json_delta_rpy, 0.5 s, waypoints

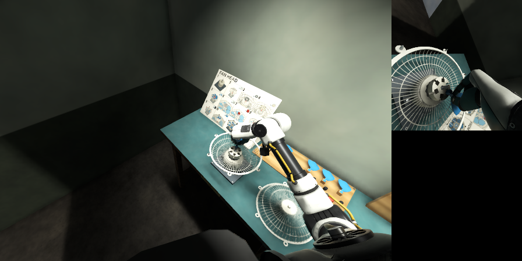R 476 -334 134, 24 -16 -96, 57 82 1, 0, tips 15 38 124, 16 54 125, 6 44 67, -9 41 60, -20 38 54. Base. Head -15 46. Camera 70 -26 708, 67 -18 -72, -26 -97 0

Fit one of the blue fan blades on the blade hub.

{"arm": {"position": {"x": -0.1, "y": 0.5, "z": -7.9}, "rotation": {"roll": -0.2, "pitch": 0.1, "yaw": 0.7}, "thumb": {"thumb_x": 0.6, "thumb_y": 4.8, "thumb_z": -1.7}, "index": {"index_x": 0.8, "index_y": -5.1, "index_z": -1.8}, "middle": {"middle_x": 0.0, "middle_y": 0.0, "middle_z": -0.1}, "ring": {"ring_x": -0.1, "ring_y": 0.2, "ring_z": -0.2}, "little": {"little_x": 0.5, "little_y": -0.1, "little_z": 0.0}}, "base": {"forward": 0.0, "left": -0.1, "turn_left": 0.0}, "head": {"pan": 0.1, "tilt": 0.0}}
